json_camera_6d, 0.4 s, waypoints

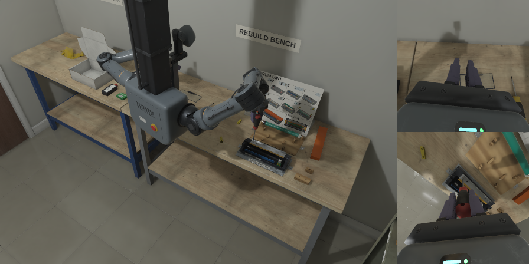R 315 -73 1708, 1 74 67, 94 -24 25, 31. L -144 -453 2173, 54 10 84, 72 46 -52, 18. Base. Camera 1316, -2 -74 -67
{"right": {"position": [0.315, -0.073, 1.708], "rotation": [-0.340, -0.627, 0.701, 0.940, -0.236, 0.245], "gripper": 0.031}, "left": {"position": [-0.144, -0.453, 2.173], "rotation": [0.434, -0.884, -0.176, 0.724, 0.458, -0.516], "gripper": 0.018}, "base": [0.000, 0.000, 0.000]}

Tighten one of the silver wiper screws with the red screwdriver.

{"right": {"position": [0.316, -0.067, 1.714], "rotation": [-0.408, -0.611, 0.678, 0.913, -0.284, 0.293], "gripper": 0.022}, "left": {"position": [-0.144, -0.454, 2.173], "rotation": [0.434, -0.884, -0.177, 0.724, 0.458, -0.516], "gripper": 0.018}, "base": [0.000, 0.000, 0.000]}
